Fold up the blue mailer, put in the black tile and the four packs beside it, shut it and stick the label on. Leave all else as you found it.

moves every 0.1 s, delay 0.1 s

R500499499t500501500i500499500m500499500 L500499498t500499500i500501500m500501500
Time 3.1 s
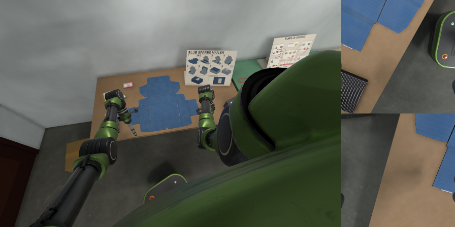C560 R564725372500600500448500585126t500425646i512574647m488574647e545651303 L435708349500600500552500415126t500575645i512426647m488426647e437626282 E468560

R494504498504503502500t500509500i500491500m500491500 L496504497503496500500t500491500i500509500m500509500
R484513498509507504500t500512500i500488500m500488500 L491513495506489500500t500488500i500512500m500512500
R473519497514514507500t500511499i500489499m500489499 L483520491510481500500t500489500i500511500m500511500
R465519497517519510500t500510499i500490499m500490499 L478522488512475500500t500489500i500511500m500511500
R460513496516524512500t500511500i500489500m500489500 L473520482513472499500t500489500i500511500m500511500
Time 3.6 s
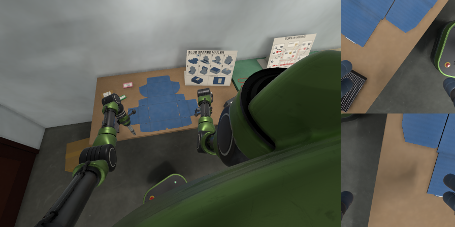C560 R558730372495599511457488590105t500438646i512560647m488560647e544652298 L431713347499600507565506424106t500562646i512439647m488439647e436631276 E468560

R458505495514527513500t500512500i500488500m500488500 L471515478512471499500t500489500i500511500m500511500
R457497495510529513500t500512500i500488500m500488500 L468509472511471498500t500489500i500511500m500511500
R457490494506530514500t500512500i500488500m500488500 L466502467510471497500t500489500i500511500m500511500
R455484493502530515500t500512500i500488500m500488500 L465496461510471496500t500489500i500511500m500511500
R453479490499530516500t500512500i500488500m500488500 L464491455509471495500t500489500i500511500m500511500
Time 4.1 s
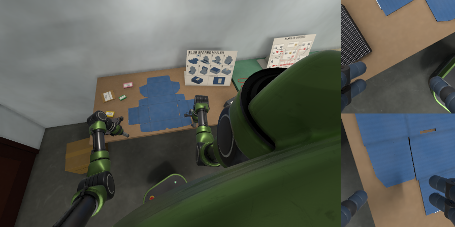C560 R539731371487594532502468595070t500456645i512543647m488543647e542655286 L417718338495597523591514461072t500545646i512456647m488456647e433646254 E468560

R451474488497529516500t500512500i500488500m500488500 L464487450509470495500t500489500i500512500m500512500
R449470486495529516500t500512500i500488500m500488500 L464484447509470495500t500488500i500512500m500512500
R447467486494529516500t500512500i500488500m500488500 L466483446509470496500t500488500i500512500m500512500
R445466485494529516500t500504499i500497499m500497499 L468483447509471496500t500497499i500502499m500502499
R446468486494529515500t500511497i500491498m500491498 L470485450509471497500t500492497i500507498m500507498
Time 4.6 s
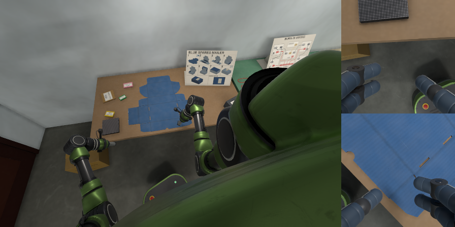C560 R517719367481592534550479584034t500474646i512525647m488525647e541656278 L401712316490594533599508508038t500528646i512473647m488473647e438655228 E468560

R448471487495529515500t500503500i500498500m500498500 L471487453509471497500t500495500i500505500m500505500
R454475490497527515500t500510498i500492499m500492499 L474490459509472498500t500496501i500504501m500504501
R461480491498524514500t500498501i500500501m500500501 L478492466508475499500t500500501i500500501m500500501
R473485494499517510500t500505499i500496499m500496499 L485495477505482500500t500491497i500507498m500507498
R486492497500509506500t500496502i500502501m500502501 L492498488t500498499i500502499m500502499
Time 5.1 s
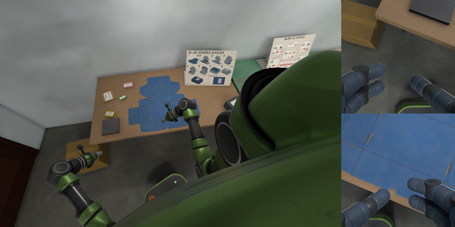C560 R496708363477590537582497557022t500481644i512520646m488520646e542656268 L389707298479590539588500548029t500523645i512477647m488477647e449656212 E468560

Lt500493498i500506498m500506498
Lt500504502i500499501m500499501
Lm500498501
R501499499500500500500
hold
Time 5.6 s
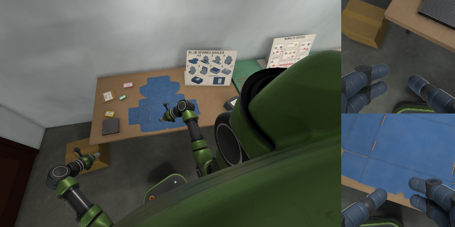C560 R494707362476589539585500553026t500478646i512521647m488521647e542656266 L387707297476589538585500553025t500522645i512480646m488480646e452656210 E468560

Li500499500
L501498498
hold
hold
hold
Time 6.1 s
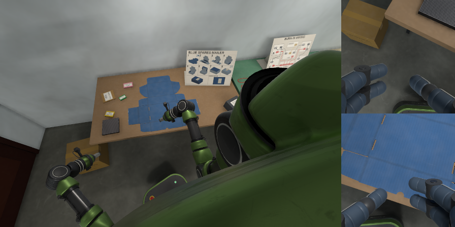C560 R494706362476589538585500553026t500478646i512521647m488521647e542656266 L387706296476589538585500552026t500522646i512479646m488479646e452656210 E468560

B501499498
B507496490
B517490475
B528483458
B537477444
R501504507 B543473435
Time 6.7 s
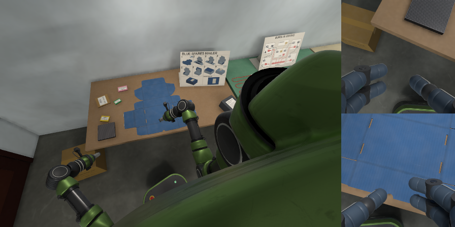C559 R494705364476589539585499553026t500478646i512521647m488521647e543656270 L388706298476589539585499552026t500522646i512479646m488479646e452656214 E468560

B545471431
B543472433
B538475440
B531480451
L502498494 B521486466
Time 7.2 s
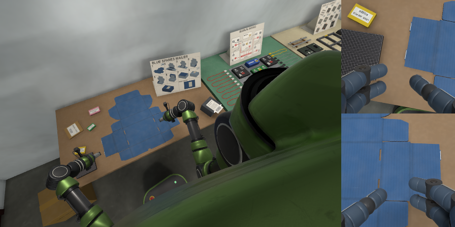C560 R494707361476589538585500553026t500478646i512521647m488521647e543656263 L388706295476589538585500552026t500522646i512479646m488479646e453656207 E468560

L500499495501500500500 B510494483
hold
hold
hold
hold
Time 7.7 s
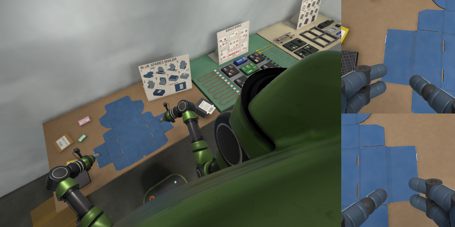C560 R494706362476589538585500553026t500478646i512521647m488521647e542656265 L388706296476589539585500553026t500522646i512479646m488479646e452656209 E468560

hold
hold
hold
hold
hold
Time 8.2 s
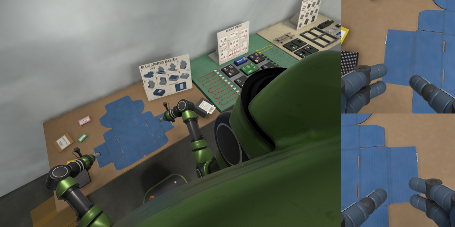C560 R494707362476589538585500553026t500478646i512521647m488521647e542656266 L387706296476589538585500552026t500522646i512479646m488479646e452656209 E468560

hold
hold
hold
R501504500e500504500 L501503500e500504500
R501511499e500512500 L501511499e500512500
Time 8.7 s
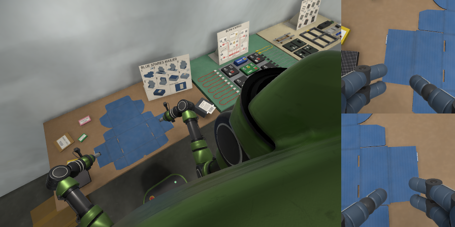C560 R494706363476589538585500553026t500478646i512521647m488521647e542656267 L387706296476589539585500552026t500522646i512479646m488479646e452656210 E468560

R501520499e500520500 L501520499e500520500
R500525499e500525500 L500526499e500525500
R500526499e500526500 L500526499e500526500
R500522499e500525500 L500522499e500525500
R501514499e500517500 L500513499e500517500
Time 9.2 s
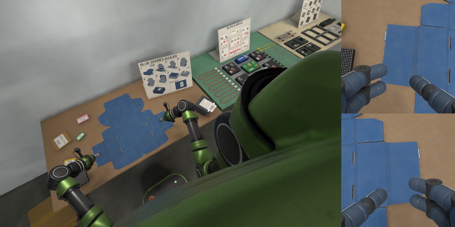C560 R494707362476589538585500553026t500478646i512521647m488521647e542656266 L388707296476589539585500552026t500522646i512479646m488479646e452656210 E468560

R501505499
hold
L501500499
hold
hold
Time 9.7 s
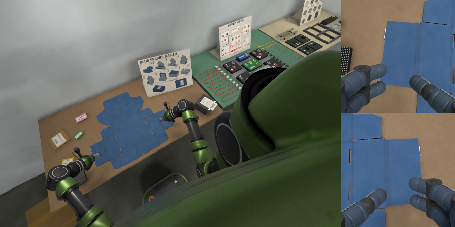C560 R494706362476589538585500553026t500478646i512521647m488521647e542656266 L387706296476589539585500553026t500522646i512479646m488479646e452656210 E468560

E504500
E524500
E556500
E587501
E604501
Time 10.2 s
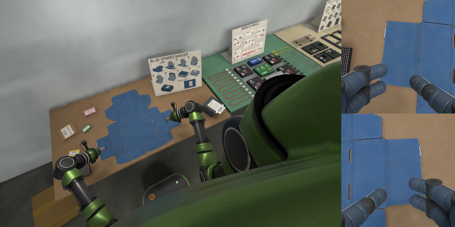C560 R510706362481589541591500541026t500478646i512521647m488521647e546656260 L397706310482589541591500541026t500522646i512479646m488479646e449656216 E475560

E600501
E575501
hold
hold
hold
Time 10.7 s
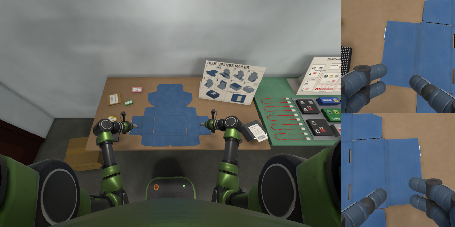C560 R562706347500589545600500501026t500478646i512521647m488521647e554656239 L437706346500589545600500500026t500522646i512479646m488479646e447656239 E499560

hold
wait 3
R500503509500500502500 L503503510500500498500
R500507521499500503500 L506507522499501497500
R500512536499500505500 L510512539499501494500
R500516547499500507500 L512516551498501493500
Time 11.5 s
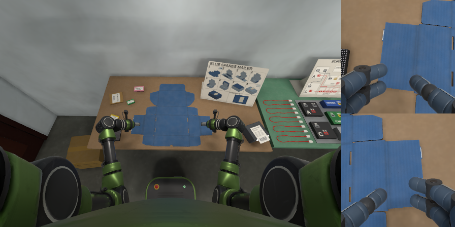C560 R564707349499589545600502499026t500478646i512521647m488521647e555656243 L439707350502589545600498499026t500522646i512479646m488479646e446656243 E500560

R500518554498501509500 L514518558498501492500
R499518556498501509500 L516518560498501492500
R499517555498501509500 L516518558498501491500
R499516551499501508500 L515516555499501492500
R499512542499501507500 L513512545499501493500
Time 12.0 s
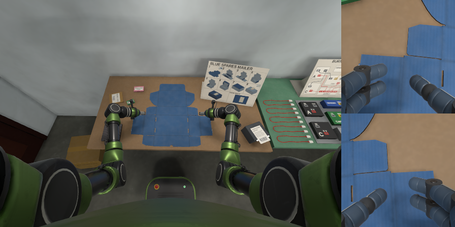C560 R563716372488590542599514498026t500478646i512521647m488521647e562653266 L446715374513590541599486498027t500522646i512479646m488479646e440653268 E500560

R499508531 L510508534499501495500
R500504517500500503500 L506504518
R500501506500500501500 L502501507
hold
hold
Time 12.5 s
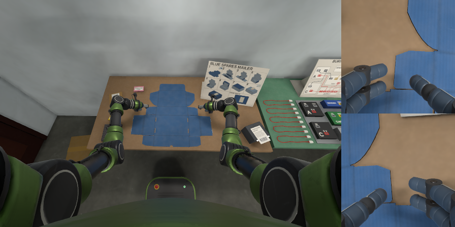C560 R563720384482589541598521497026t500478646i512521647m488521647e567647281 L450720388520590540598480497027t500522646i512479646m488479646e437647284 E500560

hold
hold
hold
L500500501
hold
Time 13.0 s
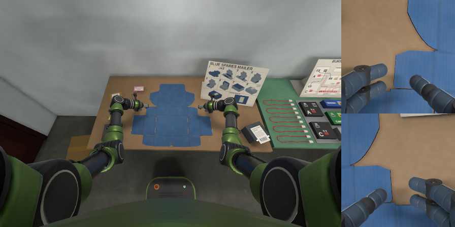C560 R563720385482589541598521497026t500478646i512521647m488521647e567647282 L450720388520590540598479497027t500522646i512479646m488479646e437647285 E500560

L500499500
hold
hold
R500508501 L500508500
R500517502 L500517501
R500524502 L500524502
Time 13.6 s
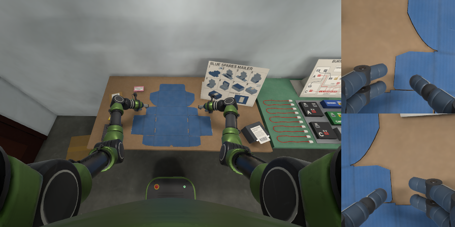C560 R563720385482589541598521497026t500478646i512521647m488521647e567647282 L450720389520589540598480497027t500522646i512479646m488479646e437646286 E500560

R499526501 L500525502
R500523501 L500524500
R500520498 L500520497
R500512488499500500500 L499512487499500500500
R500505476497499500500 L499505477498500500500
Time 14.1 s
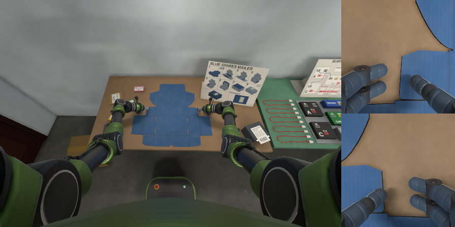C560 R563731386482589541598521497026t500478646i512521647m488521647e569643289 L450731389520590540598479497027t500522646i512479646m488479646e436642293 E500560

R498502466496499500500 L500503466496500500500
R498502461496499500500 L500502461495501500500m500497502
R498502460495499500500m500503502 L500502459495501500500m500496502
R499502460495499500500m500504502 L499502459495501500500m500495502
R499502460495499501500 L499502459495501499500m500495502
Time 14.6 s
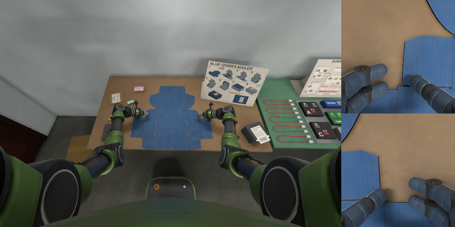C560 R563732374482591537598520498025t500478646i512521647m488519646e566649278 L450732378520591536598480497025t500522646i512479646m488481646e437649281 E500560

R499502459495499501500m500505502 L499502460495501499500
R499502459495500501500m500506502 L500502460495501500500m500494502
R498502459495500500500 L500502460495501500500m500493502
R498502462495499500500m500507502 L500502462495501500500
R499502466496499500500m500507502 L499503466495500500500
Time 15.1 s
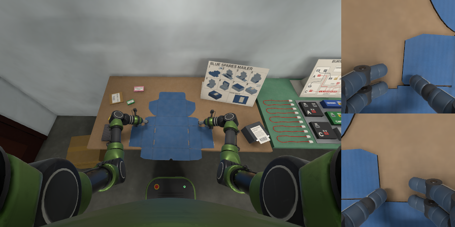C560 R562732357481593531598521497025t500478646i512521647m488519646e562654263 L450732361521593529598480496026t500522646i512479646m488481646e440654266 E500560

R499502477m500507502 L499503477m500493503
R499502488498500501500m500507502 L500502487
Rm500508502 Lm500492503
hold
R500502497
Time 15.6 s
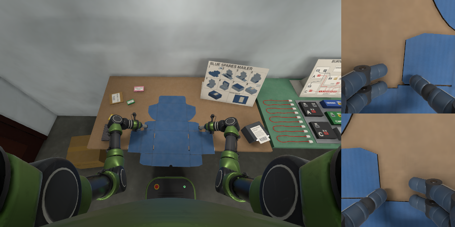C560 R562732349481594527598521497026t500478646i512521647m488520646e560655257 L449732353520594526598480497026t500522646i512479646m488480647e441655260 E500560

R500500497 L500501496m500492502
R500488497m500508502 L500489496
R498476496500499499500t500496500i500504500m500512502 L503477497t500504500i500496500m500487502
R490470489502495494500t500488500i500512500m500516500 L516472502498500501500t500512500i500488500m500481500
R480474479505490488500t500484500i500516500m500512499 L532476506495501503500t500519499i500480500m500483498
